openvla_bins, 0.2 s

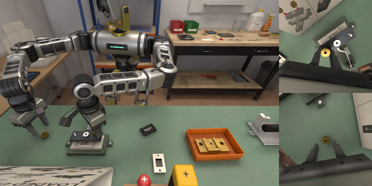R -413 147 574, 0 80 61, -21 59 -78, 46. L -165 147 529, 0 80 60, -67 -45 59, 28. Base. Camera 1384, 0 -80 -60

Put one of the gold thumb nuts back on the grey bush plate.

128 128 128 128 128 128 106 128 128 128 128 195 179 43 128 128 128
